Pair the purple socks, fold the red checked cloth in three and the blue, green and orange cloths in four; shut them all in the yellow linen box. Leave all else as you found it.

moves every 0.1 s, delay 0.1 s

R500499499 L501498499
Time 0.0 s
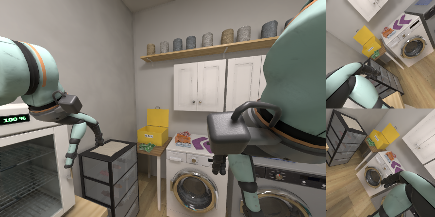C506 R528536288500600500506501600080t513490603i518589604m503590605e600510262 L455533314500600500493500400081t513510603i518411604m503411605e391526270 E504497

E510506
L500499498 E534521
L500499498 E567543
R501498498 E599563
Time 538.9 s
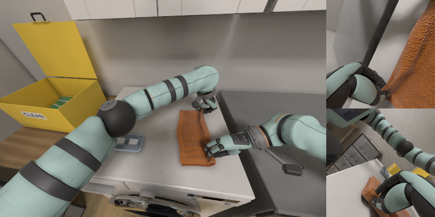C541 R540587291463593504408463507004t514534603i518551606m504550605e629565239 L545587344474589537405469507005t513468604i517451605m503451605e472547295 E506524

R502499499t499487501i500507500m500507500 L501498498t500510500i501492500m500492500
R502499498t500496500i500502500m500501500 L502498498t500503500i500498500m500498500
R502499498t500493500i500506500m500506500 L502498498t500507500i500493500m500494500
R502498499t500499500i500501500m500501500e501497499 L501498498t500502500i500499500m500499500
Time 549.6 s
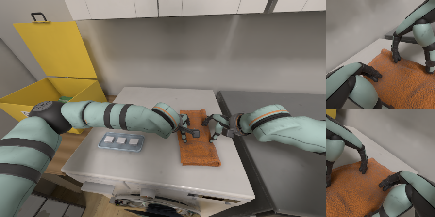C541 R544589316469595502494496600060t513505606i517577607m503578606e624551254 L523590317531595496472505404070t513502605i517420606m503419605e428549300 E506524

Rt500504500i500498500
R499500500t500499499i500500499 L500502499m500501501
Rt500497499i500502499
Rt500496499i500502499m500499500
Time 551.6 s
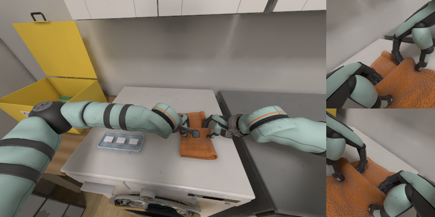C541 R544590316469595502494496600030t513520604i517562605m504564605e623552254 L523590317531595496472505404027t514478603i517439605m504437604e428549300 E506524

R499501499 Lt499503501
Lt499503501
Rt499498500 Li500499501
R499502499m499497500 L499503499
Rt499497500i500501500m499498500 Lt499504501i500498501m499500501
Rt499492501i500506501m499503501 L499502499t499509501i501494500m499495501
Rt500487501i500511501m500509501 Lt499515501i501489500m499490501
Rt500487500i500511500m500511500 Lt499516501i500489500m499488501
Rt499488500m500511500 Lt498515500m500488501
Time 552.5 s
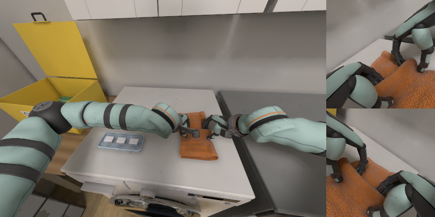C541 R544590316469595502494496600039t513514605i518567606m504565605e623552254 L523590317531595496472505404036t514483605i518433606m504435605e428549300 E506524

Rt499490500m499510500 Lt497513499m500490501
Rt498492499 Lt497511498m500493500
R499501499t498494499m499506500 Lt497509498m499495500
Rt499503500i500497501m500499501 L499502499t498501500i500498500m499499500
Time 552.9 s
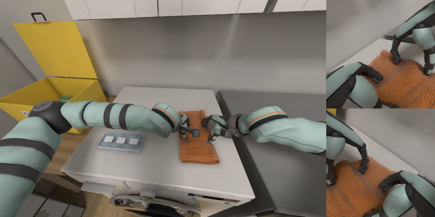C541 R544590316469595502495496600058t514504605i518574605m504575605e623552254 L523590317531595496472505404059t514496604i517426606m504425605e428549300 E506524

Rt500513500i500492500m500495500 Lt499490501i500503500m499504500
Rt500520499i500488500m500492500 Lt499481500i500508500m500507500
Rt500520498i500488499m500491500 Lt500477499i500512500m500508500
Rt500516498i500490499m500491500 Lt500480498i500510499m500508500
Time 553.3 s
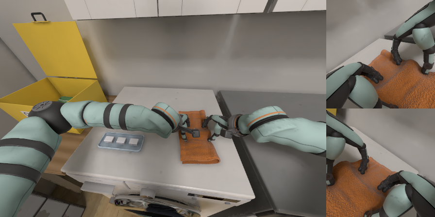C541 R544590316469595502495496600046t514512604i518567605m504573605e623552254 L523590317531595496472505404054t514493605i517428606m504425605e428549300 E506524

Rt500507499m500491500 Lt499486498i500509499m500509500
Rt499502500m500494500 L500502499t499494499i500505499
Rt499495501i500502500m499498500 Lt499504501i500499500m499503501
Rt499489501i500508500m499502500 Lt499513502i500494501m499499501
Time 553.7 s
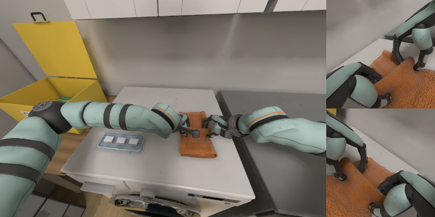C541 R544590316469595502494496600025t514524603i518559605m504565605e623552254 L523590317531595496472505404024t514474603i517440605m504434604e428549300 E506524

Rt499487501i500509501m499503501 Lt499516502i500492501m499497501
Rt499488501m500504501 Lt498515501i500494500
Rt499490500 Lt498513500m499497501
Rt499492500i500501500m500504501 Lt498511500
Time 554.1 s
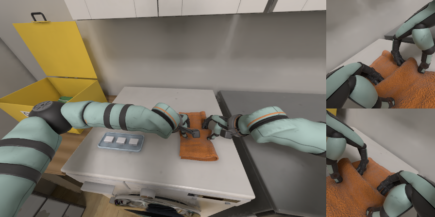C541 R544590316469595502494496600040t514514604i518567605m504566605e623552254 L523590317531595496472505404039t514485605i517433606m504433605e428549300 E506524

Rt498494500m499504501 L499503500t498509500m499497501
R499502500t499504500i500498500m499500501 Lt498500500i500501500m500499501
Rt500514499i500493499m500497500 Lt499489499i500505499m500501500
Rt501521497i500489498m500495499 Lt500481498i500510499m500504500
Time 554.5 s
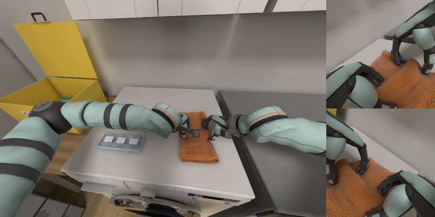C541 R544590316469595502494496600047t513508604i518568606m504568605e623552254 L523590317531595496472505404047t514492605i517432605m504433605e428549300 E506524

Rt501521496i500489498m500493499 Lt500477496i500512498m500506499
Rt500515496i500491498m500492499 Lt500482496i500510499m500507499
Rt499506499i500496500 Lt499491498m500507500
Rt499501500m499495500 Lt499498500i500503500
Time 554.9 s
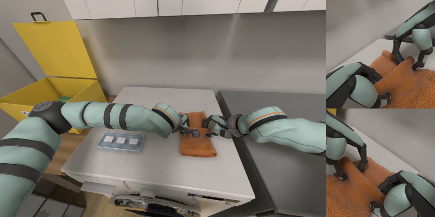C541 R544590316469595502494496600021t514527602i518558604m504563604e623552254 L523590317531595496472505404019t514471602i517443604m504437604e428550300 E506524

Rt499499501i500499500 Lt499503502i500501500
Rt500503500i500496500m499495501 Lm499503501
R500502499 L499503499t499504502i500499501
Rt500509498i500493499m500494500 Lt500499500i500502500m499504500
Rt500512497i499491498m500492499 Lt500497499i500503499m499505500
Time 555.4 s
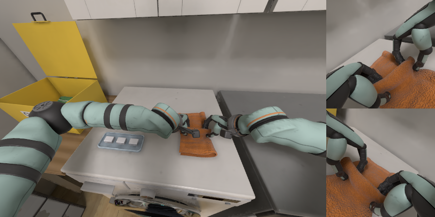C541 R544590316469595503494495600021t514526603i518557605m504561605e623552254 L523590317531595496472505404017t514472603i518444604m504440604e428550300 E506524

Rt500513496i499490497m500492498 Lt500492497i500507498m500507499
Rt501512496m500492498 L499503499t501489496i500509498m500507499
Rt501511496i500492497
L499502499t500491497i499508498m499505499
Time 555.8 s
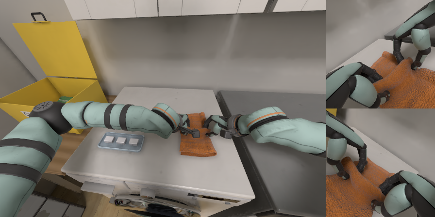C541 R543590316469595503494495600013t514530602i517553604m504558604e623553254 L523590317531595496472505404011t514468602i518447604m504444604e428550300 E506524

R500501499 Lt500491497m499505500
Ri500492498m499493499 Lt500490497
Rt500511496 L499503499i500508498m500506500
R500502499 Lt501490496m500506499
Rt501512496i499491497m500493499 Lt501489496i500509497
R500502499 Lm500506499
Li499509497
Ri500490497
L498503498
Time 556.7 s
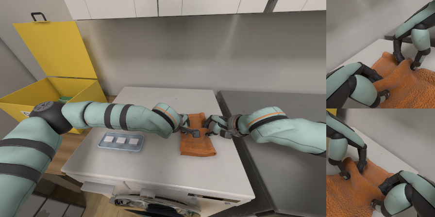C541 R543590316469595503494495600010t514531603i517553604m504556605e623552254 L523590317531595496472505404008t514467602i518448604m504446604e428550300 E506524

hold
Rt500513496 L499503499
Rm500493498 Li500510497
Rt500513495
Ri499490497m500492498 Lm500506499
hold
Lt500488496
Rt500513495
hold
Ri499489496 Lm499507498
hold
R500500499 L499501499i499511496
R500497499 L498498499
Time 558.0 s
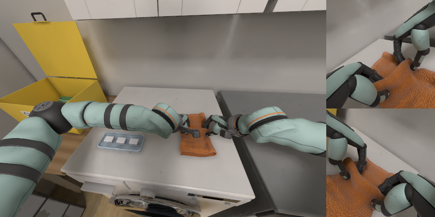C541 R543590316469595503494495600010t514531603i518552605m504555605e623552254 L523590317531595496472505404007t514467603i518448605m504446604e428550300 E506524

R500494499500501500500t501514495 L498495500t501488495
R500491498 L498492500
R500490498 L498490499500501500500t501487495
R500489498500501500500m500495498 L498489499
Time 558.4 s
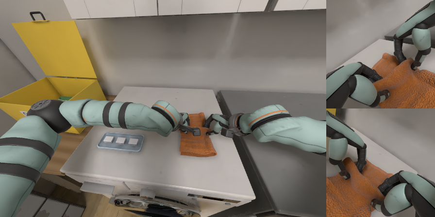C542 R543588315469595503495496600008t514532603i518552605m504552604e623551253 L523588317531595496472505404006t514467603i518448605m503448604e428548299 E506524

R500490498 L498489500
R500490499501501500500 L498490500
R499488499 L498488500
R498483499i499489496 L497483500
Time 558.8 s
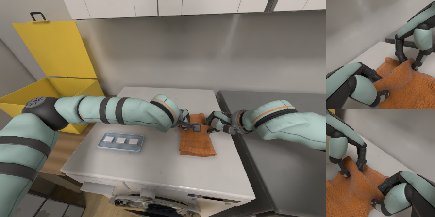C541 R544584315469595503496495600007t514532603i518552605m504552604e623549253 L523584317531595495471505404006t514467603i518448605m503448604e427545299 E506524

R498479499 L496480500
R497478500500501500500 L496478500500501500500
R497478500 L496478500
R498478500 L496478501
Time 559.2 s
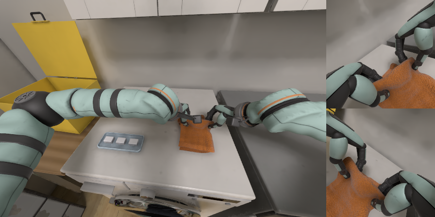C541 R543576315469595504497495600007t514532603i518552605m504552604e623545254 L522576318531595495470505405006t514467603i518448605m503448604e426540299 E506524

R498479500 L496478501
R498478499500501500500 L496478500
R498477499 L496478500
R497477500 L496478500500501500500
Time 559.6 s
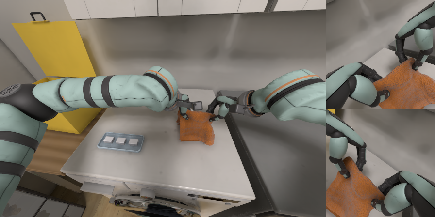C541 R542567315469595504498495600007t514532603i517552605m504552604e621540255 L521567318531595495470505405006t514467603i518448605m503448604e426535298 E506524

R493478501 L492478501
R486479502500501499500 L484478504
R479479504 L478478506500501500500
R476478504500501500500 L476478506
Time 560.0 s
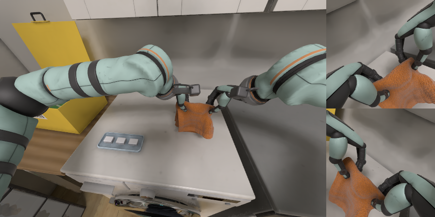C541 R538558316469595504499495600007t514532603i517552605m504552604e618535259 L518559319531595494469504405006t514467603i518448605m503448604e423530296 E506524

R477478504500502500500 L476478505500501500500
R478478504 L476478505
R478479504m500494498 L476479505500501500500
R477479504501501500500 L476478505
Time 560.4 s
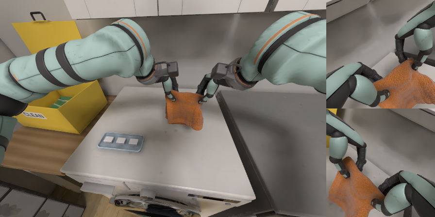C541 R529550318470595504500496600007t514532603i517552605m504552604e609529267 L508550322531595494467504406006t514467603i518448605m503448604e415527292 E506524

R477478504501502500500 L476478506501501501500
R478478504 L476478506m501505498
R478478503500501501500t501514494 L477479505500501500500
R478479504500502501500 L477478505
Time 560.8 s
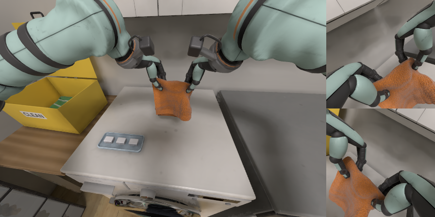C541 R519541320470595505502495600007t514532603i517552605m504552605e600523272 L498541324530595494466505406006t514467603i518448605m503448604e408525288 E506524

R483483503 L481482504500501500500
R492490500 L490490501
R499496499
hold
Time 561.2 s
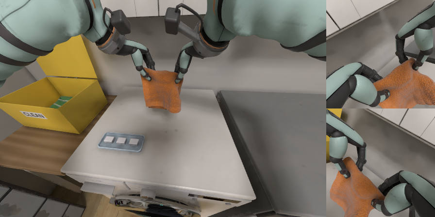C541 R512535322470595505503496600007t514532603i517552605m504552605e593518275 L491535326531595493464505407006t515467603i518448605m504449604e405523285 E506524

hold
hold
hold
hold
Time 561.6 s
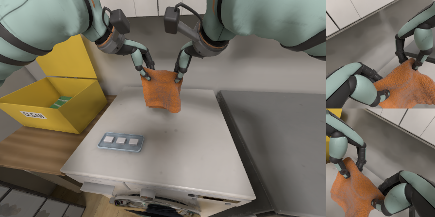C541 R512534322469595505503495600007t514532603i517552605m504552605e592518275 L491535326530595493464505407006t515467603i518448605m504449604e404523285 E506524

hold
B500507500
B499519500
B497532499
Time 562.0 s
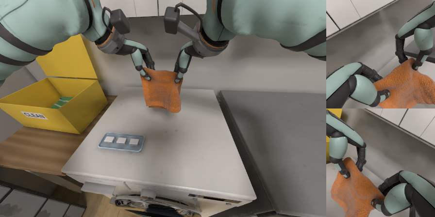C541 R511535322469595506503495600007t514532603i517552605m504552605e591518275 L491534326530595493464505407006t515467603i518448605m504449604e403523285 E506524

B496544499
B496553500
R497498499 B496558500
B496559500
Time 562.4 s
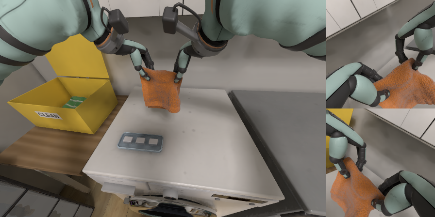C541 R511534322469595506503495600007t514532603i517552605m504552605e595518275 L491534326530595493464505407006t515467603i518448605m504449604e407524285 E506524

B496555499
B497548499
B497539500
B498527500
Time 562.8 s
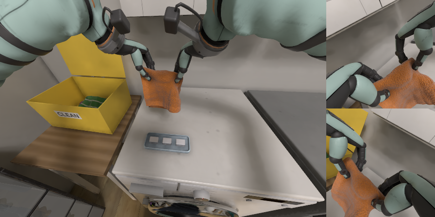C541 R512534322470595506503495600007t514532603i517552605m504552605e596518275 L491535326531595493464505407006t515467603i518448605m504449604e408523285 E506524

B499512500
B501508503
B504518508
B506533513
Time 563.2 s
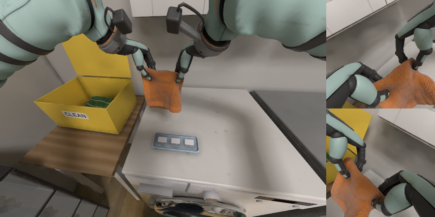C541 R512534322469595506504495600007t514532603i517552605m504552605e592519274 L491534326530595493464505407006t515467603i518448605m504449604e405523286 E506524

R488499501500500498500 B508545518
B509553521
B509555521
R504498498 B508551520
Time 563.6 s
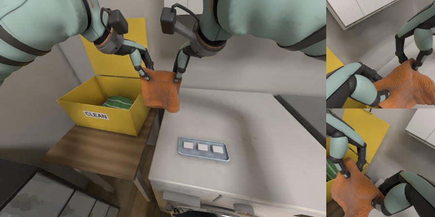C542 R511535322470595505503495600007t514532603i517552605m504552604e596518273 L491535326531595493464505407006t514467603i518448605m504449604e408524284 E506524

B507542517
B505530512
B503515506
B504509507
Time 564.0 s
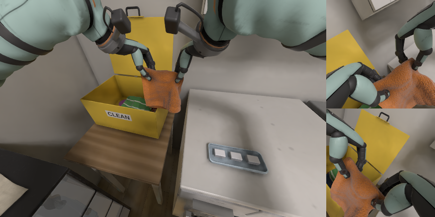C542 R512534322470595506503495600007t514532603i517552605m504551604e595518274 L492535326531595493464505407006t514467603i518448605m504449604e407523285 E506524

B509516517
B516528529
Ri500488496 B519534534
B516530529
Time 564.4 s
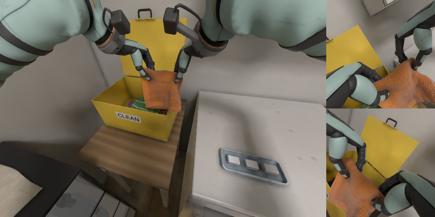C541 R511534323469595506503495600007t515532603i517552605m504551604e592519274 L490534327530595494464505407006t514467603i518448605m504448604e405524286 E506524

B510518517
hold
hold
hold
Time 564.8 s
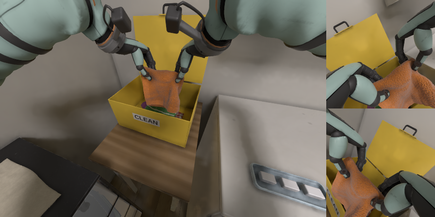C542 R513534321470595506504495600007t515532603i518552605m504551604e594518273 L492534325531595493464505407006t514467603i518448605m504448604e406523284 E506524

hold
hold
hold
hold
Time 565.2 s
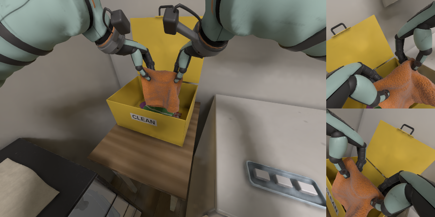C542 R512535322470595505504495600007t515532603i518551605m504551604e592518275 L491535326530595493464505407006t514467603i518448605m504448604e405523285 E506524

hold
hold
R501499499
R499499500
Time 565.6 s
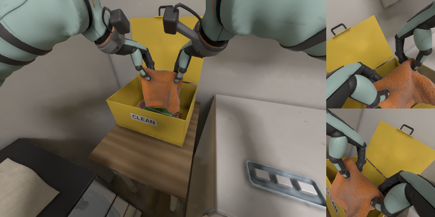C541 R512534322470595506504495600007t515532603i518551605m504551604e592518275 L491534326530595493464505407006t514467603i518448605m504448604e404523285 E506524

E512498
E535495
L501498498 E554493
E554493
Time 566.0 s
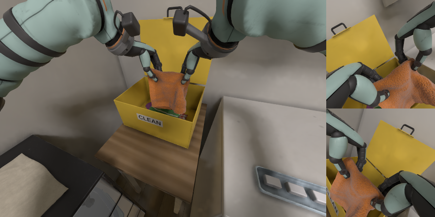C541 R519535321470595508511495599007t515532603i518551605m504551604e595518268 L499535327530595491457505410006t514467603i518448605m504448604e409524292 E511523

E537495
hold
hold
hold
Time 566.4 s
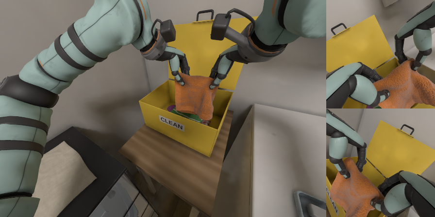C538 R533536317472595512526495596007t515532603i518551605m504551604e601519253 L514536326528595486444505417006t514467603i518448605m504448604e420525306 E520522

hold
hold
hold
hold
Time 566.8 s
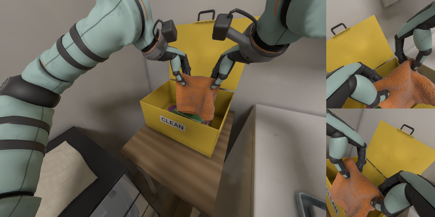C538 R533536317472595513527495596007t515532603i518551605m504551604e601519252 L515536326528595486444505418006t514467603i518448605m504448604e421525306 E520522

hold
hold
R497499508499501501500 L496499509499501501500
R493500517498502501500 L493500519498502501500
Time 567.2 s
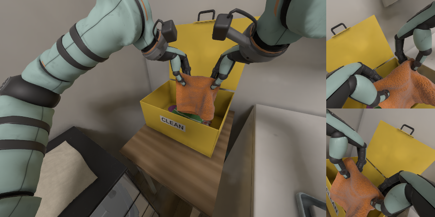C538 R533536318472595512527495596007t515532603i518551605m504551604e601519253 L514536326528595486443504418006t514467603i518448605m504448604e421525306 E520522

R491501521497503501500 L492501524497503501500
R491500521497503502500 L491501524497503501500
R492500520498503502500 L492499523498503501500
R492500520498503501500 L492499522498502502500
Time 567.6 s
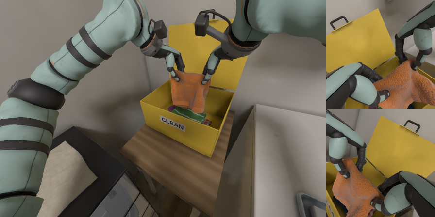C538 R530537327470595509531501595007t515532603i518551605m504551604e594520258 L511537337525595480440500420006t514467603i518448605m504449604e421527307 E520522

R492500520498503501500 L492500522498502502500
R493501519498503502500 L493501522498503502500
R496507516497503502500 L496507519497503502500
R500514513497503502500 L500514516497503502500
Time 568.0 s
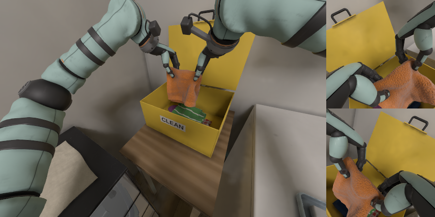C538 R526538336468595506535506594007t514531603i518551605m504551604e585520263 L508538347522594475436495423006t514467603i518448605m504449604e425529308 E520522

R502517511497504503500 L502517514497503502500m500505498
R502517510497504503500 L502517513497504503500
R501517510496504503500 L502517513497504503500
R501518509496504502500 L502518512496503503500
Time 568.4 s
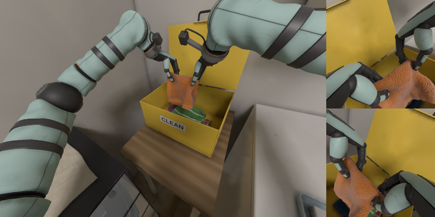C538 R526546342465593503539512591007t514531603i518551605m504551604e582524266 L508546353517594469432488428006t514467603i518448605m504449604e430532310 E520522

R501520505495502503500 L501520506495501503500
R501522500495501504500t501515494 L500522501495500504500
R501523498494500504500 L500522499495500505500
R501523497494500505500 L500523498494500505500
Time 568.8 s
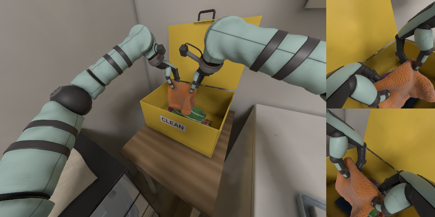C538 R526556344460592497541521589007t514531603i518551605m504551604e580529268 L508556356511592461431479430006t514468603i518449604m504449604e434536312 E520522

R501524498494500505500 L500523498494500504500
R501523498494500504500 L500523498494500505500
R501521496493500504500 L499521496493500505500
R500519494492500505500 L498518495493500505500
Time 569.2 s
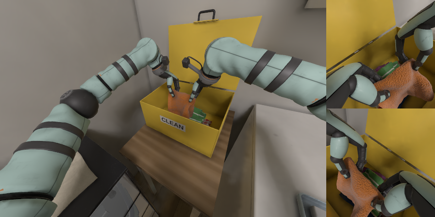C538 R525566343454588488539532586007t514531603i518551605m504551604e581536269 L508566355505588452433467433006t514468603i518449604m504449604e437540313 E520522

R498517494492500506500 L498517494493499506500
R499516494493500505500 L498516494493499506500
R500509496496500503500 L498509496
L499502498499500501500m500505499
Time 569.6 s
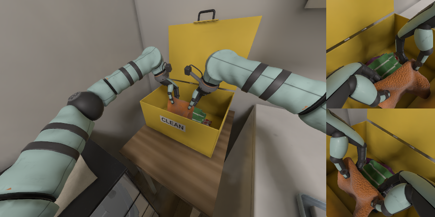C538 R524574341448583479537544582007t513531603i518550605m504551604e581541270 L507574353499583444436456437006t514468603i518449604m504449604e440543313 E520522

hold
R501498497
Lt501485494i499511497
hold
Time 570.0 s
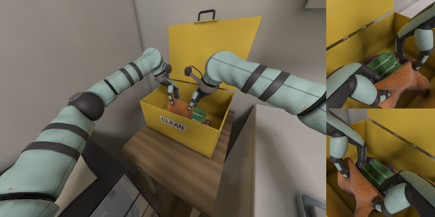C538 R524574341447582479536544582007t513531603i518550605m504551604e581541270 L507574353499582443436456437006t514468603i518449604m504450604e440543314 E520522

Lm500505498
Lt501484494i500511496
L500498498m500505498
hold
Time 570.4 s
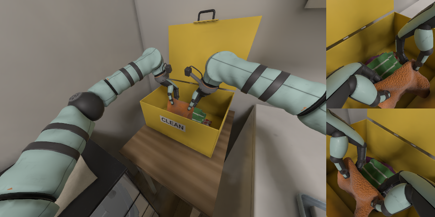C538 R524574341447582479536544582007t513531603i518550605m504551604e581541270 L507574353499582443436456437006t514469604i518450605m503450604e440543313 E520522

Li499511496
Lm500506498
hold
Lt501483493
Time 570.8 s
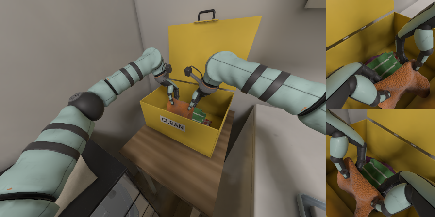C538 R524574341447582479536544582007t513531603i518550605m504551604e581541270 L507574353499582443436456437006t514468604i518450605m503450605e440543313 E520522

hold
hold
hold
hold
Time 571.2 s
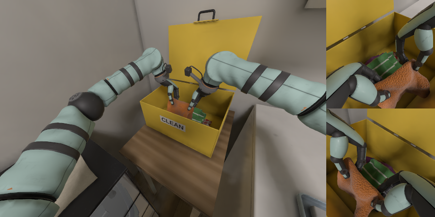C538 R524574341447582479536544582007t513531603i518550605m504551604e581541270 L507574353499582443436456437006t514468604i518450605m503451605e440543313 E520522

hold
hold
hold
R501503498 L500503498
